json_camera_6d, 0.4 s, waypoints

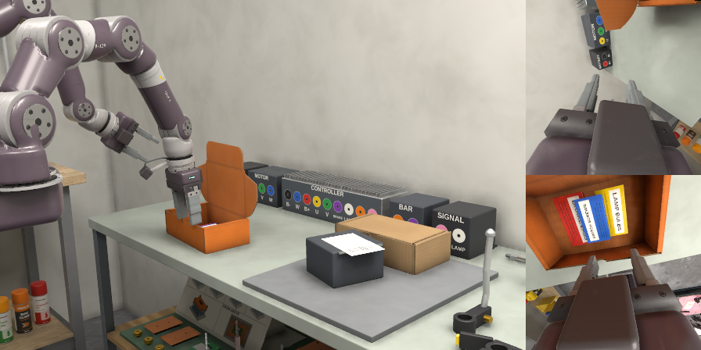R -183 102 1434, 11 96 25, 57 15 -81, 60. L -318 -74 1603, 65 41 64, -55 83 2, 50. Base. Camera 464, -3 -98 -21
{"right": {"position": [-0.183, 0.102, 1.434], "rotation": [0.812, -0.236, 0.534, 0.573, 0.148, -0.806], "gripper": 0.060}, "left": {"position": [-0.318, -0.074, 1.603], "rotation": [0.525, 0.371, -0.766, -0.554, 0.832, 0.024], "gripper": 0.050}, "base": [0.000, 0.000, 0.000]}

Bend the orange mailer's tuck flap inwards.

{"right": {"position": [-0.183, 0.105, 1.435], "rotation": [0.812, -0.235, 0.534, 0.573, 0.148, -0.806], "gripper": 0.060}, "left": {"position": [-0.294, -0.079, 1.604], "rotation": [0.378, 0.020, -0.925, -0.559, 0.802, -0.212], "gripper": 0.050}, "base": [0.000, 0.000, 0.000]}
